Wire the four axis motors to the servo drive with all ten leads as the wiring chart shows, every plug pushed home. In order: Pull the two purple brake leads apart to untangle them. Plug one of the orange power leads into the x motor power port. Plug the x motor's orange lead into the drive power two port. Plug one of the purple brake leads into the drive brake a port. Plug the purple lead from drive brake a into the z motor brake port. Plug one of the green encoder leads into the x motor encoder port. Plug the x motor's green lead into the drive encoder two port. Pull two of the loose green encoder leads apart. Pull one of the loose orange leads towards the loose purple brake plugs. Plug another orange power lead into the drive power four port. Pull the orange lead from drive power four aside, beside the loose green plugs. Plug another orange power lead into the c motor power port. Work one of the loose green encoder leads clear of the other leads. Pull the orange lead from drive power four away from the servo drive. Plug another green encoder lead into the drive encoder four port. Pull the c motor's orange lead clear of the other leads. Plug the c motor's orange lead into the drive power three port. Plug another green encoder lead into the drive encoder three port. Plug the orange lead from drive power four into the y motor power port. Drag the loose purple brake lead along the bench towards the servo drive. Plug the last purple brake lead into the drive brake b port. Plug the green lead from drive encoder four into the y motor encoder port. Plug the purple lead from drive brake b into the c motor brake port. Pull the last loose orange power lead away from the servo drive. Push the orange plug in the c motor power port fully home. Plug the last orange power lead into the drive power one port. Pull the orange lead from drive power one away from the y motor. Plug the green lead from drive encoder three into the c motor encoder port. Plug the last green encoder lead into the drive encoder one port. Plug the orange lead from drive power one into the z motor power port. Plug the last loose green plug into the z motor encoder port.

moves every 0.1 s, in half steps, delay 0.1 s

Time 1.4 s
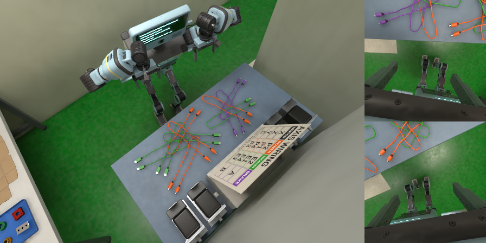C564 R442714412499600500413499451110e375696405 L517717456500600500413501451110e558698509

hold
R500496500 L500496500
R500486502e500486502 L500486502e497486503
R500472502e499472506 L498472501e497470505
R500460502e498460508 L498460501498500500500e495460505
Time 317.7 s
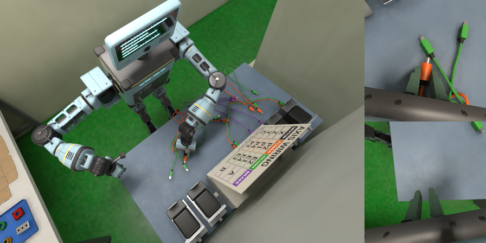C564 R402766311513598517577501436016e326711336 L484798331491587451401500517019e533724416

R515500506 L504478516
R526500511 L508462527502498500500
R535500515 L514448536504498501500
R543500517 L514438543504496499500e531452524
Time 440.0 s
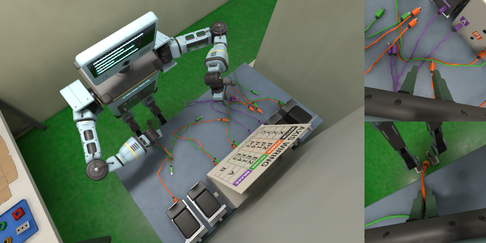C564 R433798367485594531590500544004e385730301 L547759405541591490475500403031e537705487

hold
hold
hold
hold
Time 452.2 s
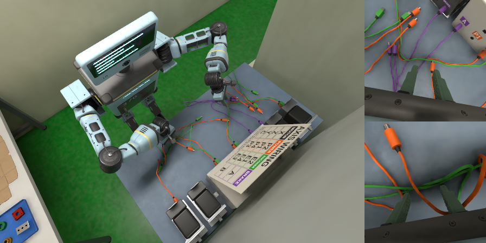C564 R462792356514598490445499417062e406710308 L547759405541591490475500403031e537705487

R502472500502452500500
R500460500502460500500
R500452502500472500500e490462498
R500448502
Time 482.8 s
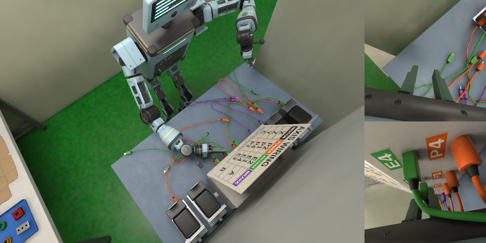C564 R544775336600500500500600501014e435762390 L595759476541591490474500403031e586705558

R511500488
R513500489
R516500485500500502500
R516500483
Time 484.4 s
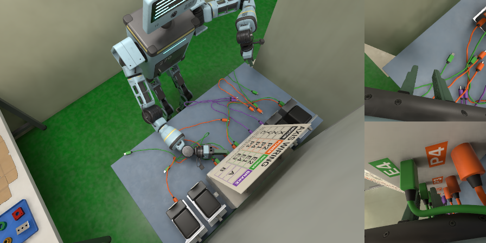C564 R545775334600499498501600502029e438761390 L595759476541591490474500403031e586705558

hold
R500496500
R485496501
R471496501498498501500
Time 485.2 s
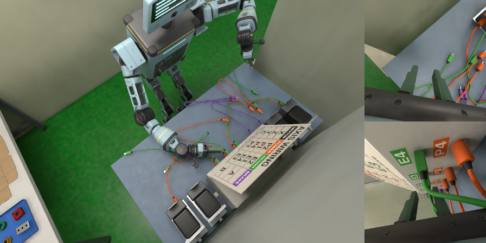C564 R535771340599510507491600497031e422762386 L595759476541591490474500403031e586705558

R500458574483464537500
R503468571481464536500
R504484561477466535500e511436464
R504498550475468533500
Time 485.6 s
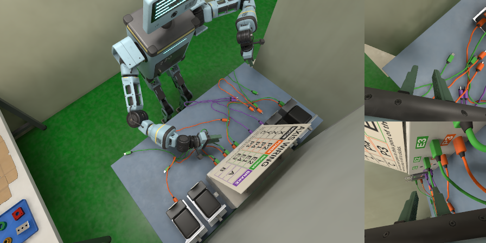C564 R536765355588538528468592476031e419749377 L596759476541591490474500403031e586705558

R506504543474468531500
R508506541472470528500
R506506541470472523500
R507506539468472523500
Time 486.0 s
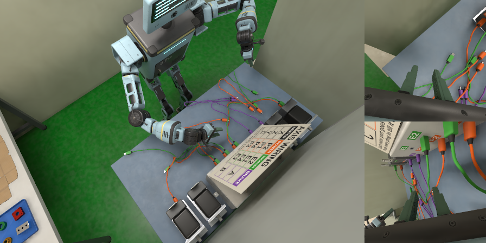C564 R537766364571561535459576450031e426740374 L596759476541591490474500403031e586705558

R507506537468472521500
R507504537467474519500
R508504535466476514500
R508504533466476512500
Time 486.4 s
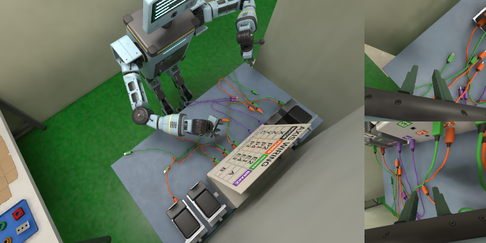C564 R538767371556577530461557428031e432735373 L596759476541591490474500403031e586705558

R508504533465478510500
R510502535463478507500e521474499
R512508536464478505500e518478500
R513516538465480502500
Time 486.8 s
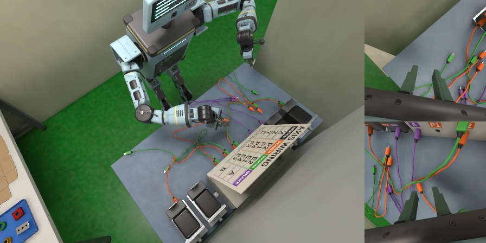C564 R540768378547587517472532410031e437730373 L596759476541591490474500403031e586705558

R513536547467482500500
R516556553467484498500
R516568553472486497500
R515570547478488497500
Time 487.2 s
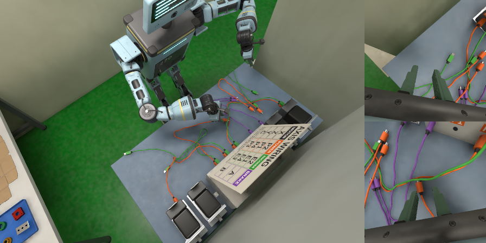C564 R543777389546589500485508401031e441731375 L595759476541591490474500403031e586705558

R512552528488492497500
R507532512494496499500
R503514503
hold
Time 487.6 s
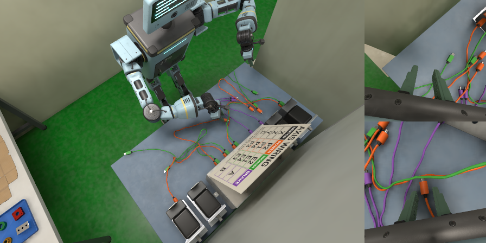C564 R545787394548588495490500400031e444737378 L596759476541591490474500403031e586705558

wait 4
R499500498
hold
hold
hold
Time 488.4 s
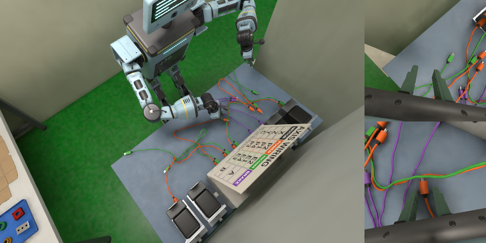C564 R545787394548588495490500400031e444737378 L596759476541591490474500403031e586705558

R503506503500502498500
R507514504
R512526503500504498500
R516534504500504498500e512512511
R514534503e510510511
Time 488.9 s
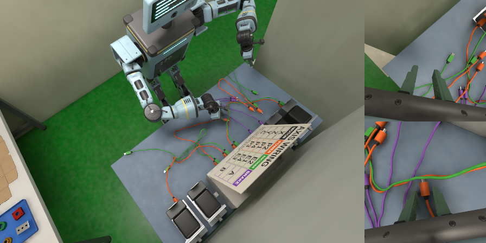C564 R547790394549587495488500401031e445739379 L595759476541591490474500403031e586705558

R508528502499502498500
R504524501
R502516500
R500508500
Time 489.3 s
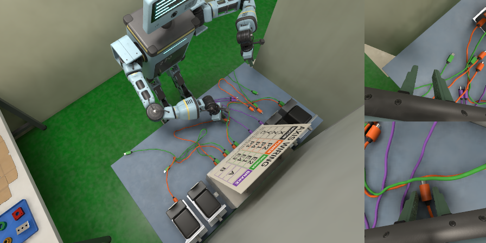C564 R549797395550587494487500401031e446742381 L596759476541591490474500403031e586705558

hold
hold
R500498498500500500469
hold
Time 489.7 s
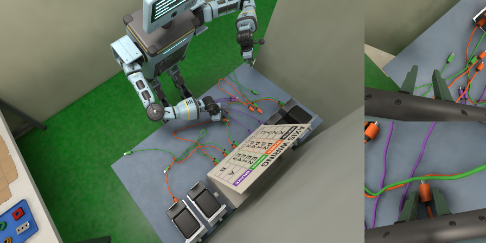C564 R549798395550587494487500401031e446742382 L596759476541591490474500403031e586705558

hold
hold
hold
hold
R493500502
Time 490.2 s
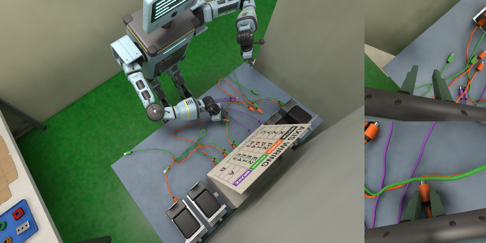C564 R549798395550587494487500401019e446742381 L596759476541591490474500403031e586705558

R485498502
R474490504
R468476503
R470454497500502500500
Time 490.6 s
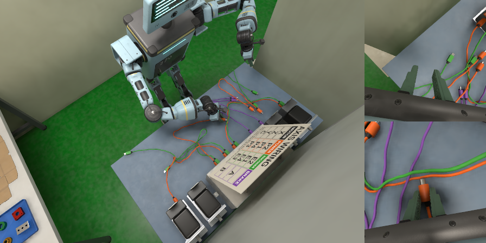C564 R544795395550586493487500401019e442741379 L596759476541591490474500403031e586705558

R470434487
R470418470500506500500e474454473
R470412454502510500500e472448472
R467418440502514500500
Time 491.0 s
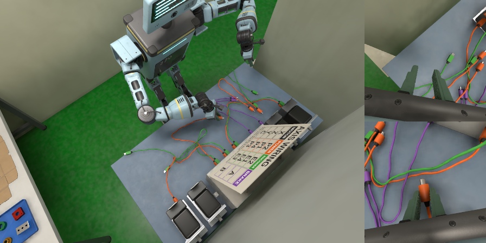C564 R538781391550586491483500401019e437735375 L596759476541591490474500403031e586705558

R459434430500516500500
R450458418500520500500
R445480406500524500500
R442496399500528500500e443488488
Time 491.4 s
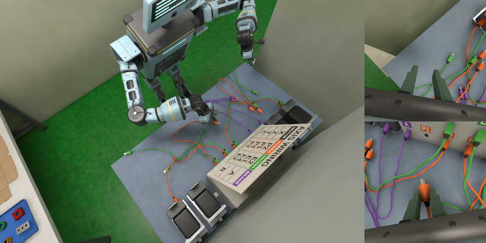C564 R527769371548586484468501405019e424727369 L596759476541591490474500403031e586705558

R439500396500528500500e445488490
R439500398500526500500e448492493
R439500398500528500500e453494497
R439500398500528500500e459494498
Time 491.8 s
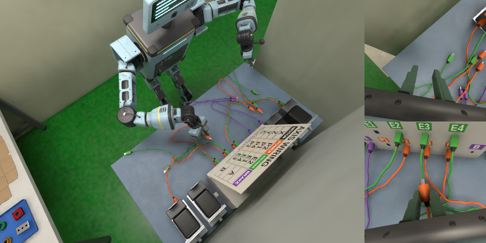C564 R514769349544586475448501414019e413726368 L595759476541591490474500403031e586705558

R439500398498528500500e463494499
R439504398498526500500e469496501
R440508401500526500500e477496501
R446526409500522500500
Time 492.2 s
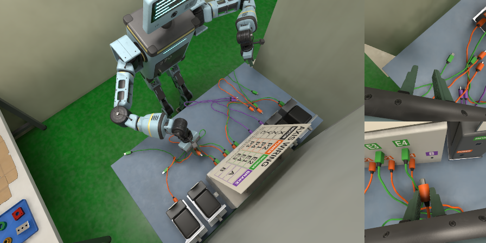C564 R502769329539586467434501425019e407725368 L596759476541591489474500403031e586705558

R455546415498518500500
R465562423498514500500
R477574435500510500500
R493570445
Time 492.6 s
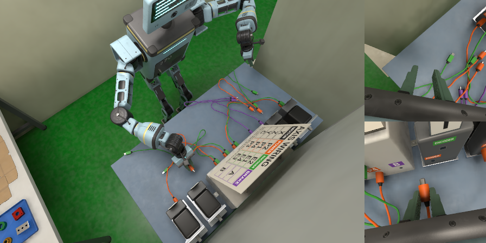C564 R493782309534586462424501435019e407729369 L595759476541591490474500403031e586705558

R507554456498502500500
R513534470
R513520482
hold
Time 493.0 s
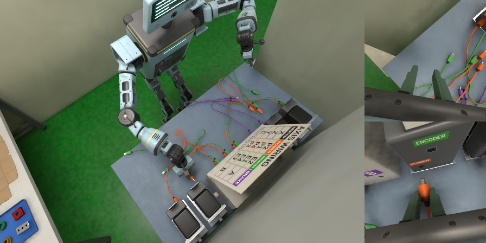C564 R494791302534586462424501435019e415733370 L596759476541591490474500403031e586705558

R504500499
hold
R502500500
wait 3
R502500500
hold
hold
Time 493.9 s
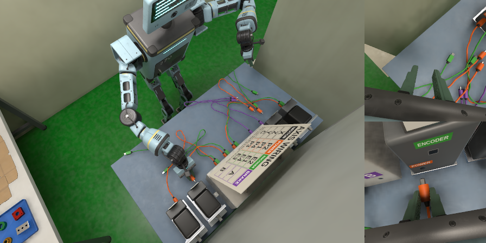C564 R495791302534586462424501435019e416733370 L596759476541591490474500403031e586705558

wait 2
R501500496501500502500
R502500492
R504500491
R502500490
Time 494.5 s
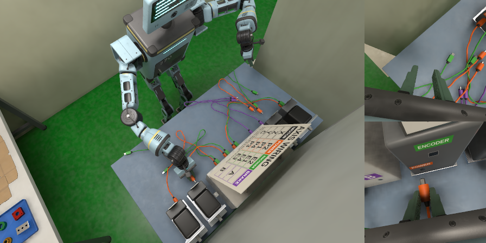C564 R496791301533587462424500435019e418733370 L596759476541591490474500403031e586705558

R502498490502500500500
R504498491
R504500491
R504500491500500502500
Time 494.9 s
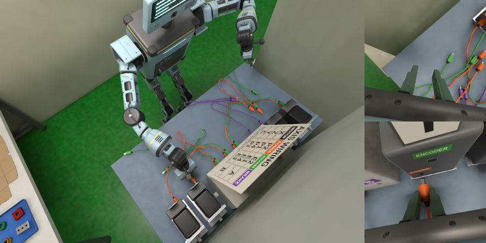C564 R496791299533587463424501435019e421732370 L595759476541591490474500403031e586705558

R506500491
R508500492
R508500492
R506500491
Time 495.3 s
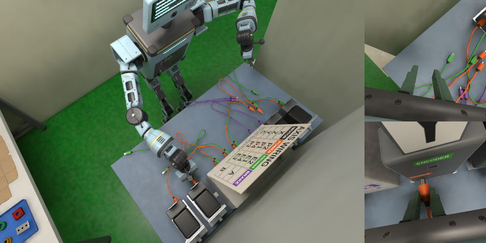C564 R498791297532587463424500435019e426732371 L596759476541591490474500403031e586705558

R508502492
R511502490499500498500
R511504490
R511504490
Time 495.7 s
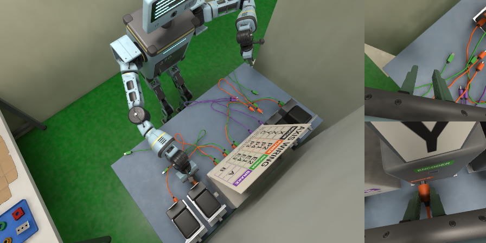C564 R498791296532587463424500435019e428732371 L595759476541591490474500403031e586705558

R511504488
R514504487
R511504488497500497500
hold
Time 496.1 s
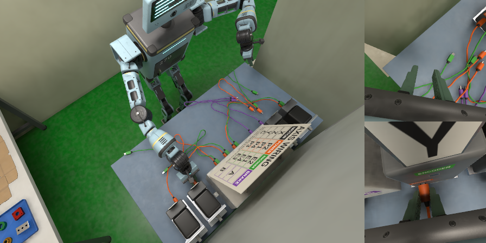C564 R499791294532587463424501435019e431731372 L595759476541591489474500403031e586705558

R507504496498500500500
hold
hold
R505502497
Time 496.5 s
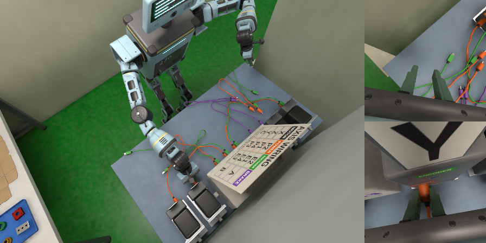C564 R500791294532587462424500435019e431732372 L595759476541591489474500403031e586705558

R502502499498500500512
R500502500
R497502503
hold
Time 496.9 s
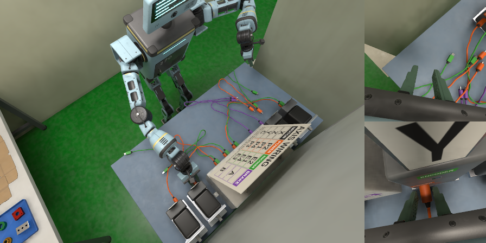C564 R500791294532586462424500435031e430732372 L596759476541591490474500403031e586705558

R497498503
R494488507
R488474514e460484488
R481454526
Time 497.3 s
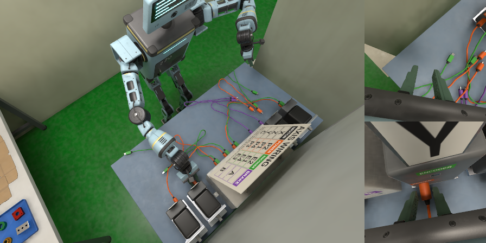C564 R499790295532586461424500435031e427732371 L596759476541591490474500403031e586705558

R477440542500498500500
R475436560502494500500
R474436574502494500500
R474438582502494500500
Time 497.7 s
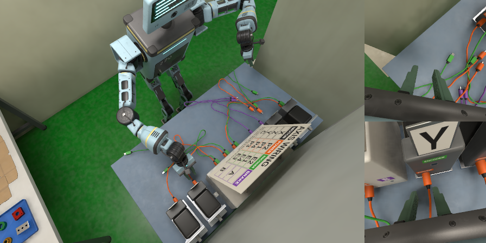C564 R494778304533586462425500434031e412727368 L595759476541591490474500403031e586705558

R477440587502492500500
R482444590502490500500
R494452593502488500500e460476503
R517468597503484503500
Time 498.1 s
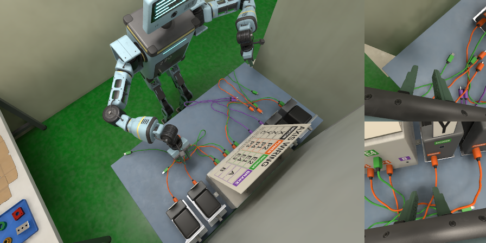C564 R489764325535586464429500429031e395721369 L595759476541591490474500403031e586705558

R541484603505480503500
R558496609505476503500
R563502610503474505500
R565504611503474505500e557502495
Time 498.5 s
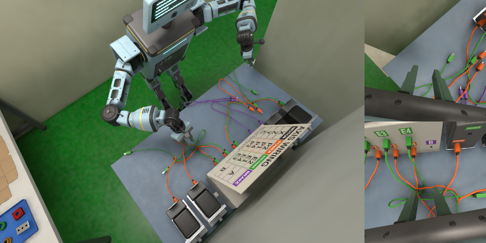C564 R496761345538588471439500421031e398721368 L596759476541591490474500403031e586705558

R565504611503474503500e563500497
R566502609503474503500e570502499
R565506611503474505500e578506503
R565502611503476505500e582506508
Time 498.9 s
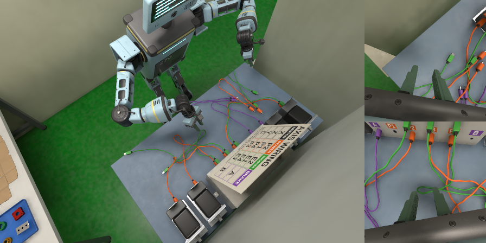C564 R512761373540590482458500409031e417722368 L595759476541591490474501403031e586705558

R563502610503476505500e585504513
R564504608501474504500e588504518
R564506608501474504483e591502524
R560512601501476504500
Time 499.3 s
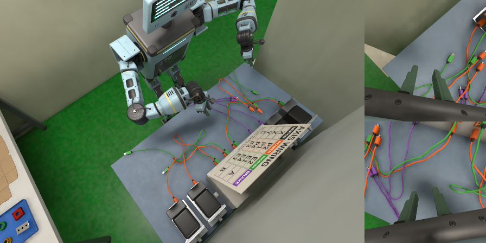C564 R524762394540591489474500403031e431723370 L596759476541591490474501403031e586705558

R556520590501480504500
R550536574501482504500
R547546561501484502500
R545552552501486502500
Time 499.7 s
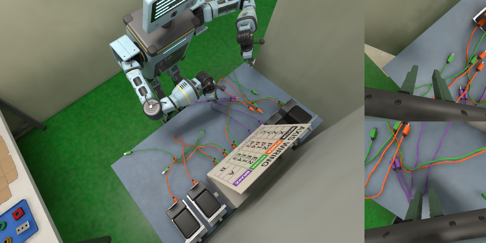C564 R538768415537593497491500400014e452726379 L596759476541591490474500403031e586705558

R541554549501488502500
R539552549500488502500e545518536
R537550544500488502500
R529536532500492502500
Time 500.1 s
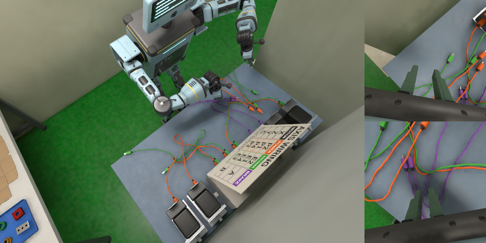C564 R545779425535594500500500400014e460730386 L596759476541591490474500403031e586705558

R519522521500494502500
R510510511
R501504504
hold
